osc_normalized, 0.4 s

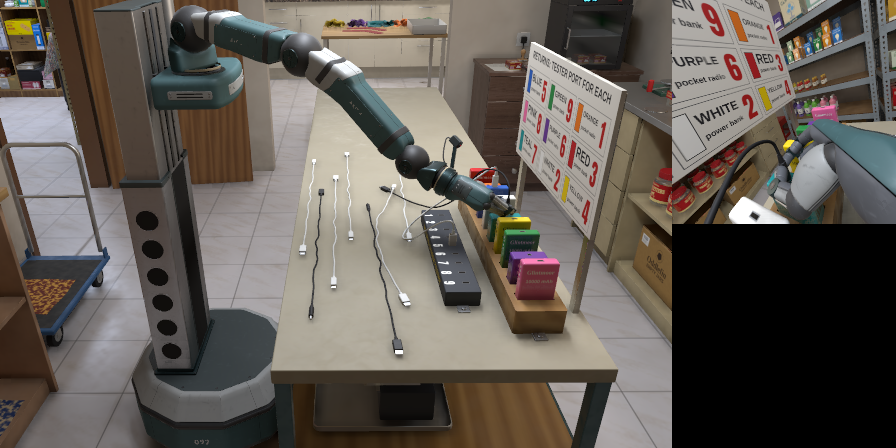R 803 -411 120, 87 13 -48, 18 -98 6, 0, tips 20 37 105, 19 55 108, 6 45 63. Base. Camera 452 -1497 639, -2 89 -45, 100 2 -1

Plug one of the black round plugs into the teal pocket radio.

[0.000, 0.007, -0.027, -0.044, 0.010, 0.019, 1.00, -0.004, 0.009, -0.006, 0.002, -0.006, -0.007, 0.000, 0.000, 0.000, 0.000, 0.000, 0.000]
